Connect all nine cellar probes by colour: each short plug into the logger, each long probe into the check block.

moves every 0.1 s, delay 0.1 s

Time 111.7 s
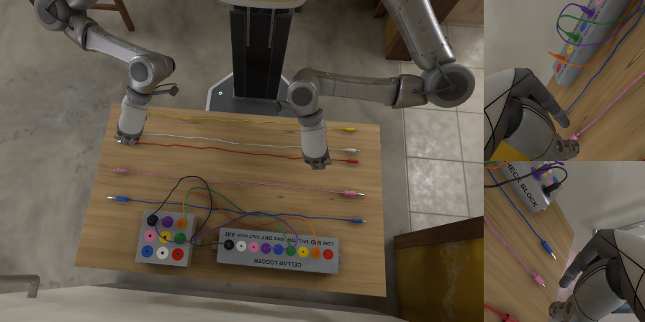C572 R417731349452587504486497401011t515531635i516570636m507547580r489544571e375690425 L559733330547588495505503600009t516467634i516431636m507453580r489457571e624679359

R494514538503499514500 L533511537500502486500e488444468
R494515535503498513500 L534511536501501486500e470436459
R494516533503498513500 L535512535502500485500e458447461
R494517530502499512500 L533513532501500486500e449465467
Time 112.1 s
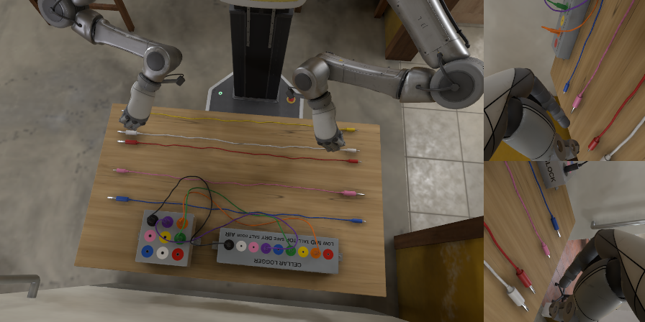C572 R414737364435576505490498401011t515531635i516570636m507547580r489544571e374692432 L574737345563577492509502600009t516467634i516431636m507453580r489457571e621662349

R495517526502499510500 L530514529501500488500e450482475
R496517521502499508500 L526515524501500491500e462495484
R498517515501500505500 L521516518501499494500e480507494
R499516509 L515519512501499497500e496516502
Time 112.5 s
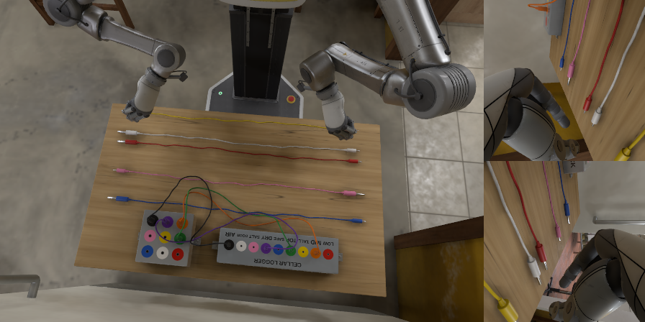C572 R411744374425566506492499400011t515531635i516570636m507547580r489544571e375695437 L586743356573567492511501599009t516467634i516432636m507453580r489457571e602653339

R500514505 L509518507e505515504
L504511504501500499500e505510503
R501502502
hold
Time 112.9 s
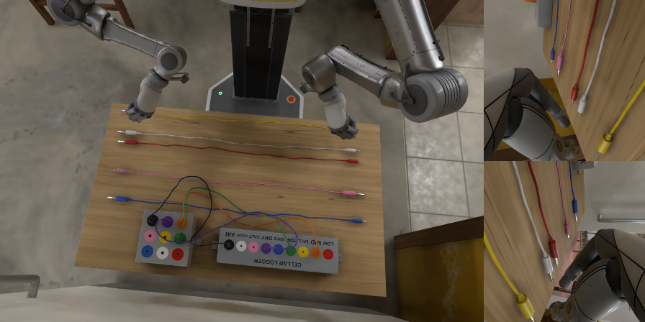C572 R411749376425566506491500400011t515531635i516570636m507547580r489544571e376697439 L589749358575566493510499599009t516467634i516432636m507453580r489457571e602659340

hold
hold
hold
B496500500
B489500500
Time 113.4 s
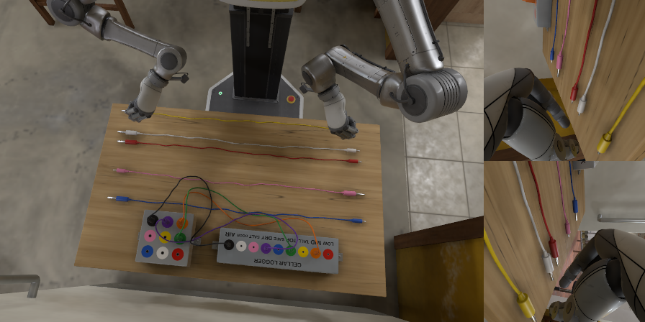C572 R411749376425566507491500400011t515531635i516570636m507547580r489544571e376697440 L589749359575566493510499599009t516467634i516432636m507453580r489457571e602660340

L501499502 B483500500
B486500500
hold
hold
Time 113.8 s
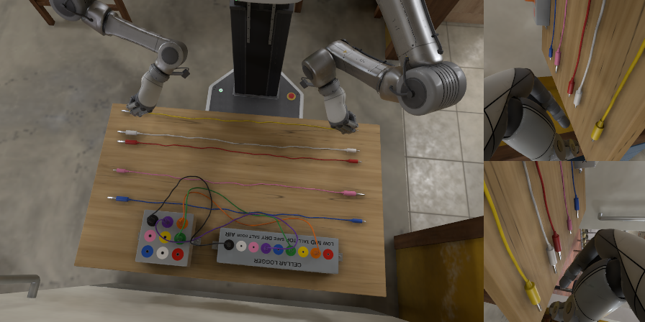C572 R412749382425566506491499400011t515531635i516570636m507547580r489544571e377697445 L590749364575566493510499599009t516467634i516432636m507453580r489457571e603660346

hold
hold
hold
hold
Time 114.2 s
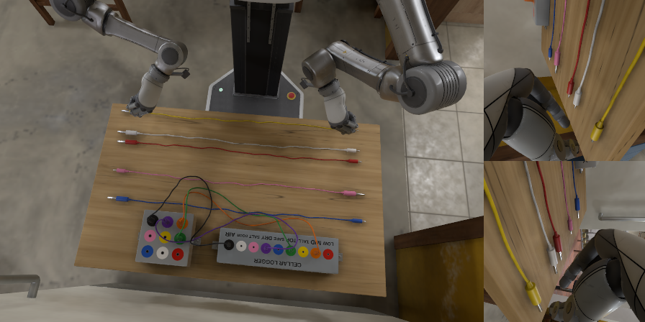C572 R411749381425566507491500400011t515531635i516570636m507547580r489544571e377697445 L590749363575566493510499599009t516467634i516431636m507453580r489457571e603659346

hold
hold
hold
hold
